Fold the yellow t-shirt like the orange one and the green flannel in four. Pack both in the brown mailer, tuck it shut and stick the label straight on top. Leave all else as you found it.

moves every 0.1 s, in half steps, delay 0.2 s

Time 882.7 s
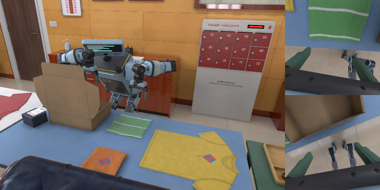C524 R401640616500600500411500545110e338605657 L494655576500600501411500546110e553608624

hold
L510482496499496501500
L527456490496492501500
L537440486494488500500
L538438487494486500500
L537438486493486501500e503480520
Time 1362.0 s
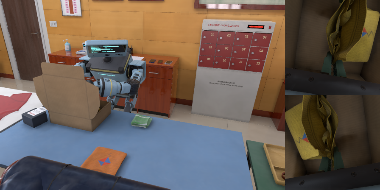C524 R375676570524597505469512406008e326633636 L405677560484597518531488594007e482634584

R490534470492500503500 L491534469492500503500
R494520483 L496522482
R500506494 L499506496
hold
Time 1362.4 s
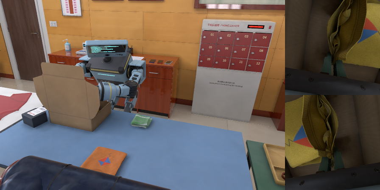C524 R372684563522598499469506405008e328637634 L403685553482598512532494595007e480637584

hold
hold
hold
hold
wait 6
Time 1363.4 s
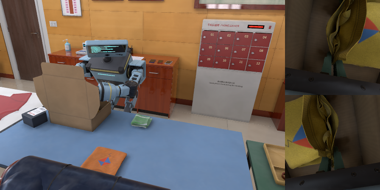C524 R372684563522598499469506405008e329637634 L403685553482598512531494595007e480638584

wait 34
R497502494496500501514 L497502494496500501515
R496502490492500503528 L497502489492500503529
R496498487487500504500 L497498486487500504500
R496490482483500506522 L494488483483500506519
R494478477476500507500e483480509 L493476479476500507500
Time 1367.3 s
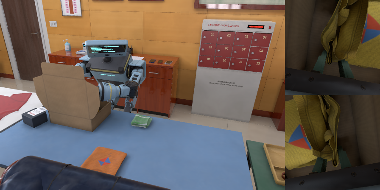C524 R372684562520598494469501405035e328637634 L402685552480598508531499595036e480638584

R491468475468500510500e476478513 L491468475468500510500e525480497
R490460476466500512500 L491462475465498510500
R494462480468500510500 L494462480468500510500
R497478489480500506500 L497478489480500506500
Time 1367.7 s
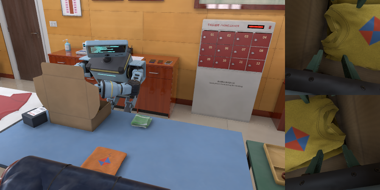C524 R370678557513596475470480407050e324634637 L400680547474596488531520593050e484636584

R499492496493500501500
hold
hold
hold
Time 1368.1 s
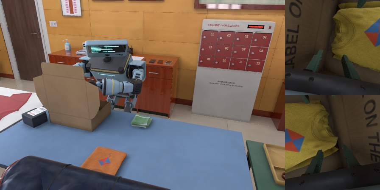C524 R370674555510592463470467410050e321632639 L400676545471593476529533590050e488633584

R499476507500500503496 L503474506497500500496
R499450513500502503492 L509448511497500500493
R500440520501502501500 L514440517500500497500
R500444525506500503496 L516446521504498493496
R499450530511500503500e500460506 L517450525508498491500
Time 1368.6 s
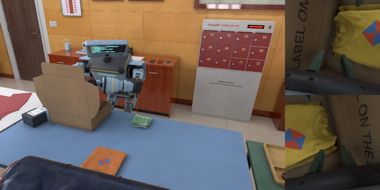C524 R369669556509592463470467410042e321630639 L400670546471592475529534589043e489631584

R500450537514502500497e500460506 L520450531511498491496
R502452544516502501500e500470506 L523454537513498490500e501466504
R503458545516502501500 L524460538511500491500e507468504
R503474528 L516474524507500496500
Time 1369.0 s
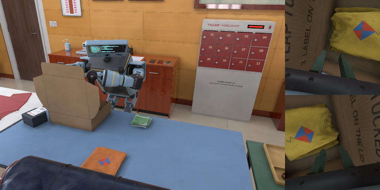C524 R369657563507595469470473409035e321622640 L405658551476595479530527591035e489624584

hold
hold
hold
hold
